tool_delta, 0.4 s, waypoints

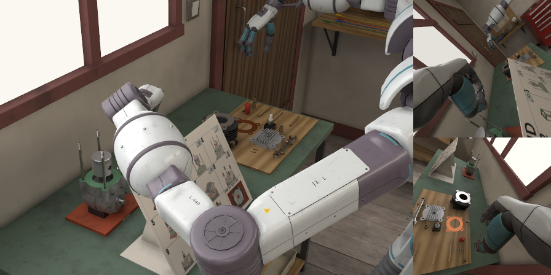R 220 764 1941, 0 100 0, -85 0 -52, 56, tips 21 20 153, 30 96 154, 6 96 155. L -134 715 1268, -10 88 46, -26 42 -87, 0, tips 24 -43 133, 27 -71 136, 9 -56 78. Base. Camera 1038, 2 51 86, 100 -3 0

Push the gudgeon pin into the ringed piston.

R500500500t500500500i500500500m500500500 L470576574509508533500t501490496i502512493m500500500 B500500500
